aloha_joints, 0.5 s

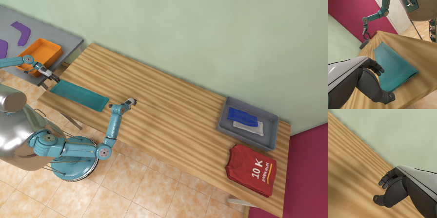R joints 52 46 -30 95 43 -68 21, 623 -326 123, 15 1 -99, 98 9 15, 31, tips 15 24 124, 21 70 126, 4 70 125. L joints 9 86 -19 102 129 -54 -80, 395 372 61, 5 -14 -99, -32 94 -15, 64, tips 15 -7 124, 21 -86 125, 4 -86 125. Torso joints 262. Base. Camera 263 -820 1296, 39 22 -90, 62 -78 8
[0.154, 1.503, -0.335, 1.788, 2.258, -0.938, -1.400, 0.67, 0.015, -0.007, 0.124, 0.021, -0.086, 0.125, 0.004, -0.086, 0.125, 0.904, 0.810, -0.530, 1.664, 0.754, -1.190, 0.368, 0.32, 0.015, 0.024, 0.124, 0.021, 0.070, 0.126, 0.004, 0.070, 0.125, 0.262, 0.000, 0.000, 0.000]

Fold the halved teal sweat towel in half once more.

[0.151, 1.491, -0.334, 1.762, 2.258, -0.983, -1.454, 0.67, 0.015, -0.007, 0.125, 0.021, -0.086, 0.126, 0.004, -0.086, 0.125, 0.903, 0.810, -0.530, 1.664, 0.754, -1.190, 0.368, 0.33, 0.015, 0.024, 0.124, 0.021, 0.070, 0.126, 0.004, 0.069, 0.125, 0.262, 0.000, 0.000, 0.000]
